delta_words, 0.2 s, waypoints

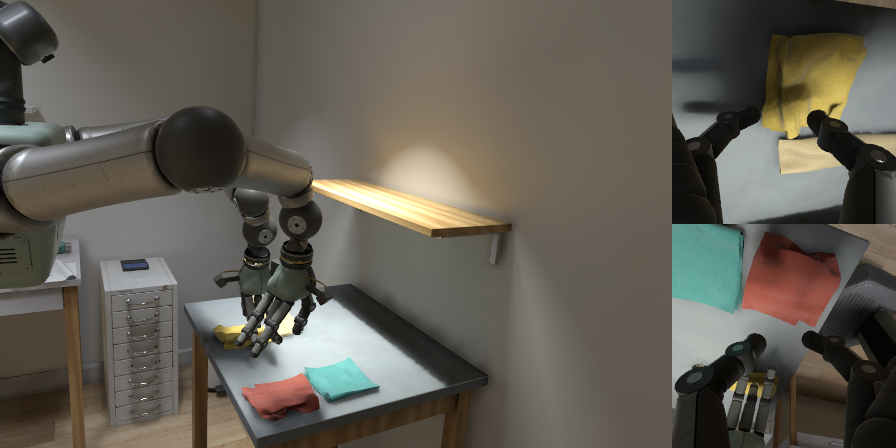R -64 413 854, -6 99 12, -65 5 -76, 31, tips 0 -25 145, 23 103 129, 0 23 146, -23 98 133. L -172 485 1069, -9 98 18, -47 -20 86, 40, tips 0 30 145, 23 -100 132, 0 -28 147, -23 -100 131. Base. Camera 560, 2 22 98, 100 -7 0

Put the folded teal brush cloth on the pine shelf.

R right 0 close 1t500500500i500500500m500501500r500504496 L left 6 up 17 away 11 tipnear 3 cw 3 tipright 1 close 1t500500500i500497497m500500500r500497497 B500500500
